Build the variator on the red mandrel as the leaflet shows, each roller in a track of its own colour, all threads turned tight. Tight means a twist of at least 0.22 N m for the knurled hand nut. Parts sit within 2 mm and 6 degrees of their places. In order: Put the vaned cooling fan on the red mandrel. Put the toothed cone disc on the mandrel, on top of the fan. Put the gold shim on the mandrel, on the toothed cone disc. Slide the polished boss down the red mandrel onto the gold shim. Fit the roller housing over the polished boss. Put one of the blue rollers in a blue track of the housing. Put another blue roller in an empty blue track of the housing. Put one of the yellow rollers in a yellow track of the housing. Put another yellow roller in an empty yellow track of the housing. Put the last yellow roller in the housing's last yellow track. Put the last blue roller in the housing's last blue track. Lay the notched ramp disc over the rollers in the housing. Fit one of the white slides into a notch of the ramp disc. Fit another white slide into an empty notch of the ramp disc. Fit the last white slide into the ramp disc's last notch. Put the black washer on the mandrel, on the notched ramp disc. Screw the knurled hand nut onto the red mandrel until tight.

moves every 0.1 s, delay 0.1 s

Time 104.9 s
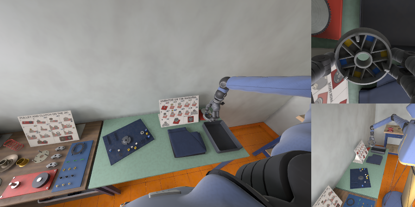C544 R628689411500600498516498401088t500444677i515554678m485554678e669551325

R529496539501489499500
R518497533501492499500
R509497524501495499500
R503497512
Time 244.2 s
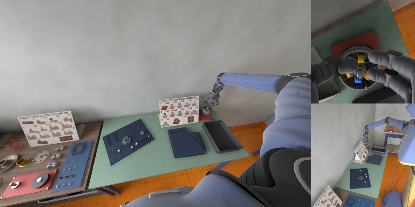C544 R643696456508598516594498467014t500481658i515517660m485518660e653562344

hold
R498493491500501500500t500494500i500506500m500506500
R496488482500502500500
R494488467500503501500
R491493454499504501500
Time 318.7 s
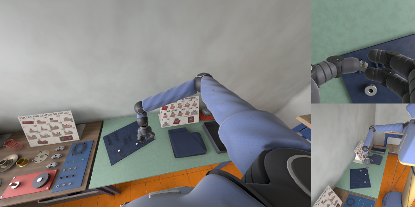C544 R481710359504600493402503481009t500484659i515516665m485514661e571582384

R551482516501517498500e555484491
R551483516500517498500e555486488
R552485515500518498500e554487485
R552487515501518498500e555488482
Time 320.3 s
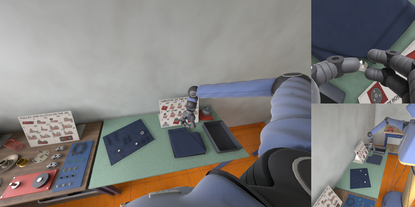C544 R571696385504600493435508576009t500484659i515516665m485514661e651564347

R554497512501518499500
R554497512501518499500
R555497513501518498500
R554497515502518498500e516495479
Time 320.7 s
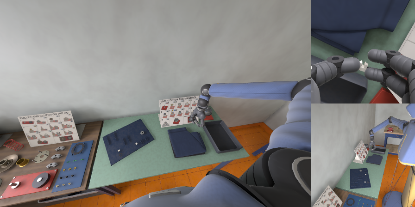C544 R594696391504600494457508590009t500484659i515516665m485514661e662561335

R552497520502519498500e511495485
R550497525502519498500e507498490
R546497529501519499500e502500497
R543498534502520499500e498501503
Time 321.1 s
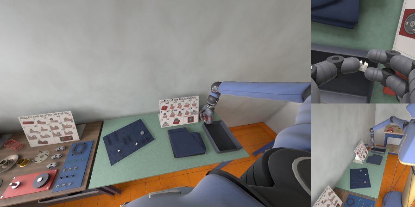C544 R615696401504600494482507598009t500484659i515516665m485514661e667560328

R539497539502520498500e491502513
R535498543502519498500
R530497547502518498500
R527498548501518498500
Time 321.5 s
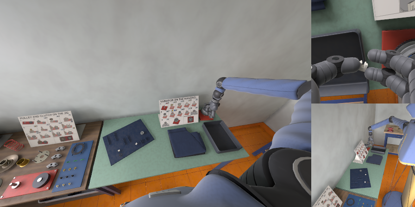C544 R631695418503600494511506599009t500484659i515516665m485514661e665560331

R523498550502518498500
R522498551502518498500
R520498548502517498500e462511540
R518497544502515498500
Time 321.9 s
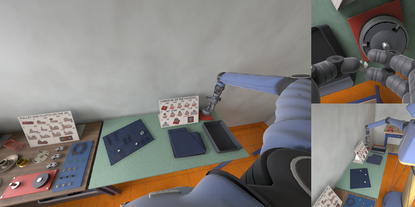C544 R642695439503600494537505593009t500484659i515516665m485514661e654564343

R514497534502512497500
R509497524502508498500
R503497511501504498500
hold
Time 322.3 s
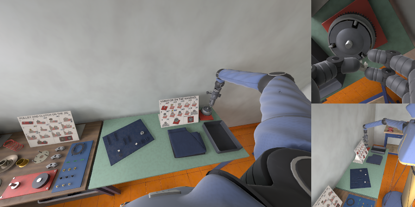C544 R648695452503600494551503586009t500484659i515516665m485514661e642566354

R499498498501500499500
hold
R497499499
R489502500
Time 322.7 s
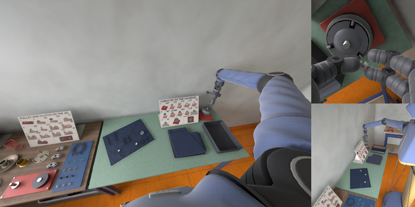C544 R648695453504600495551502586009t500484659i515516665m485514661e641567355

R481506500
R474509501
R471509501
R474507501
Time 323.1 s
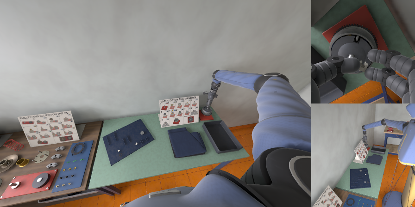C544 R640699454504600495551502586009t500484659i515516665m485514661e639568356

R480506500
R488503499500500501500
hold
hold
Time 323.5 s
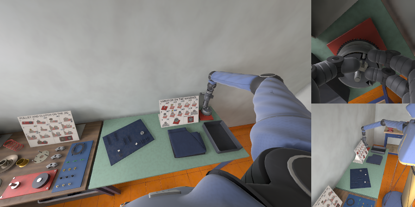C544 R633701454504600495551503586009t500484659i515516665m485514661e637570358

hold
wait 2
R498497498
hold
R499497498
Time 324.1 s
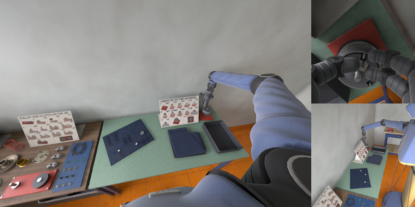C544 R633701454504600495551503586009t500484659i515516665m485514661e637570358

hold
hold
R498501499500499496500
R497504500499498493500
R496504500499498494500
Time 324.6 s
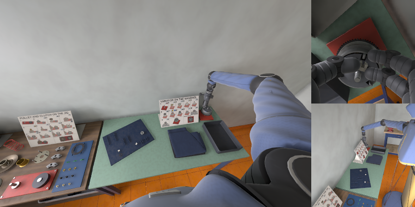C544 R632702454507600495550501586009t500484659i515516665m485514661e636570358

R498502499e486503510
R499501498500499498500e489503507
R499500499
R498499500
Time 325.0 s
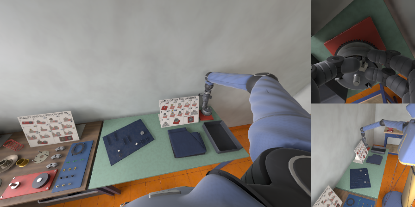C544 R632704454512599494549500587009t500484659i515516665m485514661e633571361

R497499501
hold
hold
R500498498
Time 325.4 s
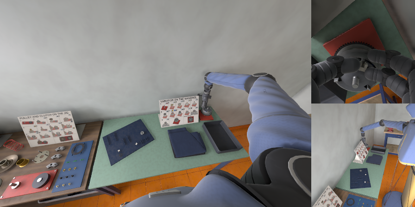C544 R632704455512599494549500587009t500484659i515516665m485514661e632571362

hold
hold
hold
R499499498
R499500498
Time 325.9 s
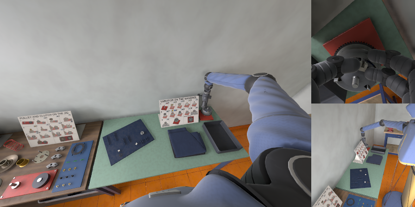C544 R632704455512599494549500587009t500484659i515516665m485514661e632571362

R499500498501500501500
R500500498
R501500497503500503500
R500500498505500505500
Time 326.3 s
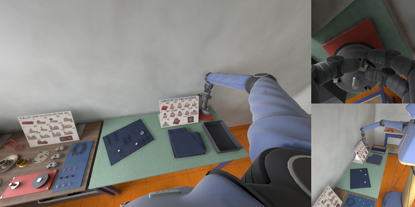C544 R632705455511599495549499587009t500484659i515516665m485514661e633572361

R501500497506500506500
R501499497505500505500
R500498498503500503500
hold
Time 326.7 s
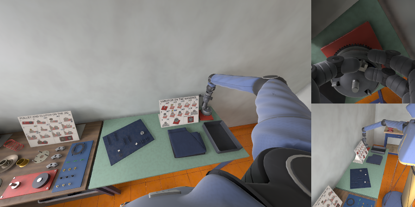C544 R632706455504600501549497587009t500484659i515516665m485514661e640571355

R498499499501500501500
hold
hold
Rt500502499i500503501m500497499
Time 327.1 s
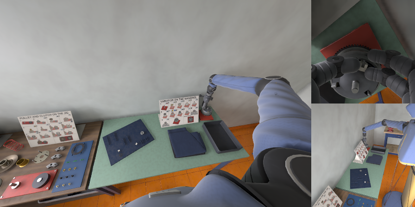C544 R632706455503600503549496587009t500484659i515516665m485514661e641571354

Rt500501500i500501501m500499500
Rt500499500i500501500m500501500
Rt500498500i500501499m500502500
Rt500496500i500503499m500504500
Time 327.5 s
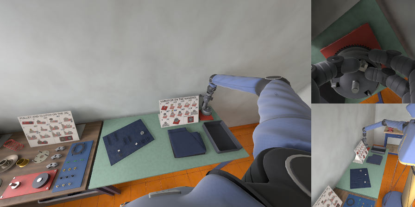C544 R632706455502600503549496587010t500484659i515518666m485514661e641571354

Rt500495500i500505499m500505500
Rt500495500i500506498m500506500
Ri500503497
R499497498i500500496m500503499
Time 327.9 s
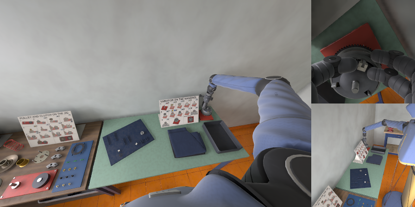C544 R632706455502600503549496587019t500479659i515522664m485518661e641571354

Rm500501499
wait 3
Ri500499500
R500497498
R500491498
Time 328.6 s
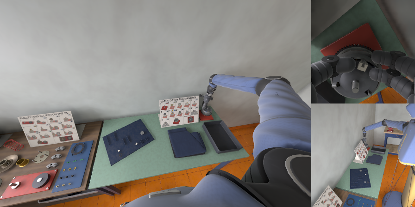C544 R632706455502600503549496587022t500477659i515521660m485521660e642571354

R499485499
R499480499
R499480499
R499487499
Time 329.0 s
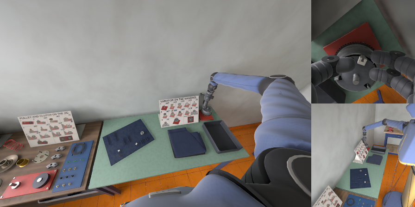C544 R632700455503600503549496587021t500477659i515521660m485521660e643569353

hold
hold
hold
R499497498
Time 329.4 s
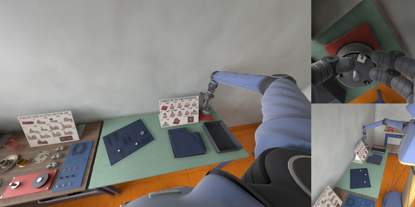C544 R632699455502600503549496587021t500477659i515521660m485521660e644568353

R499494494500498500500
R499489488500493500500
R501488475499484500500e515491487
R502490460499473500500e526487476
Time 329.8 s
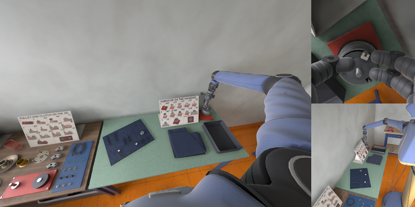C544 R632696452502600503543496590021t500477659i515521660m485521660e646567351

R503492447499463500500e533486468
R504492438499456500500
R501493435498453500500
R497494437498453500500
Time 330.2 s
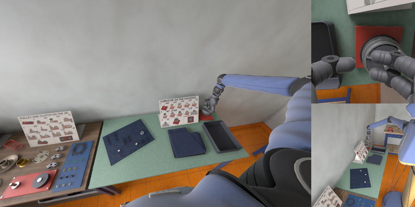C544 R633694430502600504489497599021t500477659i515521660m485521660e661560336

R490495443498452500500
R482496450498452500500
R472496458498452500500
R464497466499451500500e504497494
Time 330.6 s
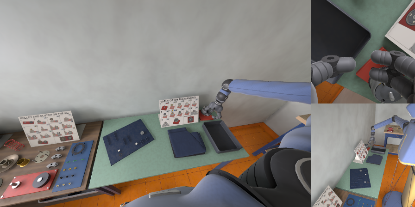C544 R628692408501600504428498570021t500477659i515521660m485521660e672557320

R455498473499451500500e498497504
R447499481499452499500
R441499487499453499500
R436500491500453500500
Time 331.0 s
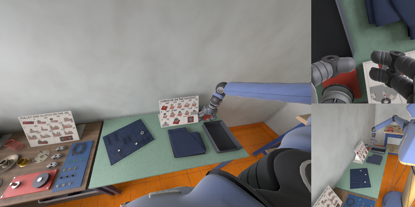C544 R609692398500600504400500506021t500477659i515521660m485521660e672556320

R433500493500453500500e476502535
R432500493500452500500e471502539
R433499494500453499500e470501539
R432500493501452500500e466504539
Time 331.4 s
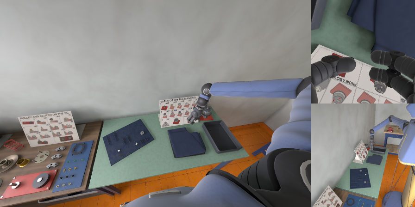C544 R582693395499600503419501441021t500477659i515521660m485521660e663557334

R431499494501452500500e464504539
R433500493501453499500e461504539
R431500493501452499500e457503540
R432500493501452499500e454501539
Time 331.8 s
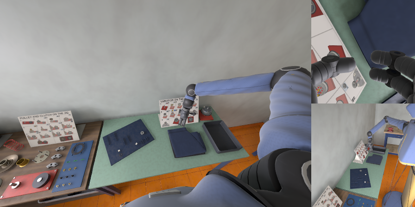C544 R554693392498600504475503403021t500477659i515521660m485521660e648558351

R432500493501452500500e451500537
R434503491502453500500e450501534
R435505489502452500500
R437508486502453499500
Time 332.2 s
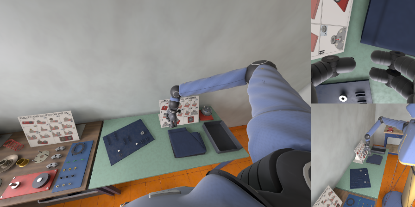C544 R527694389496600504543505410021t500477659i515521660m485521660e627557367

R438511483502453499500
R439515480502452499500e444509524
R440517478502452500500e441508521
R442520475503452500500e441509518
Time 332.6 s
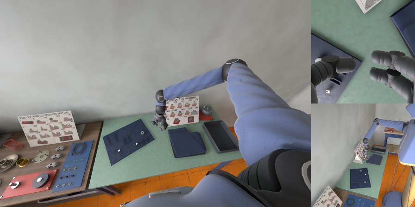C544 R501700382496600503591505459021t500477659i515521660m485521660e602561379

R444522473503453499500
R444524471503452499500
R443524471503452499500
R445525472503453500500e435513505
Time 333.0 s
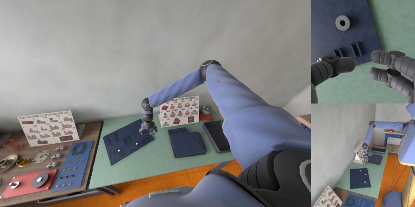C544 R479710371495600504596504527021t500477659i515521660m485521660e576564386

R448522474503456500500
R455520476503461500500
R464515480503469500500
R473511485502477500500
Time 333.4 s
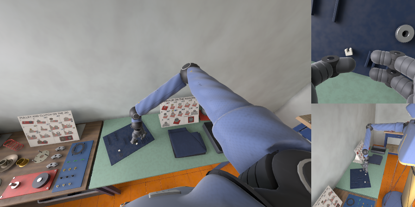C544 R459720361493600504564501577021t500477659i515521660m485521660e550569387

R484505491501486500500
R494502496
hold
R500499499500500500500
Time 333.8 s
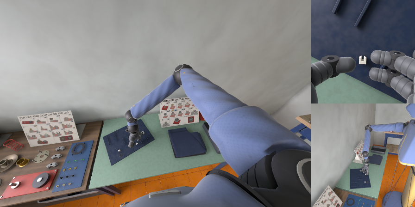C544 R453722358493600504550500587021t500477659i515521660m485521660e540571387

hold
R499503499
R499511499
R499516498
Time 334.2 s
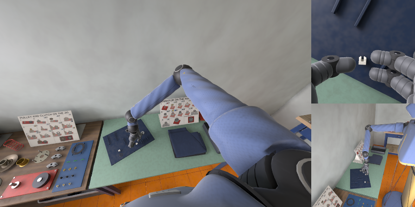C544 R453724358493600504549500587021t500477659i515521660m485521660e539571387

R499516498
R500511499
R500505499
hold
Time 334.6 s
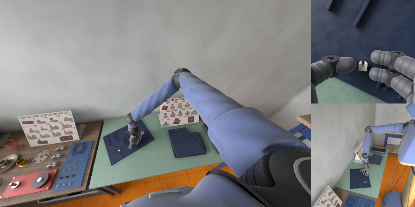C544 R453730358493600504549500587021t500477659i515521660m485521660e538576385

hold
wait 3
R500500500
hold
hold
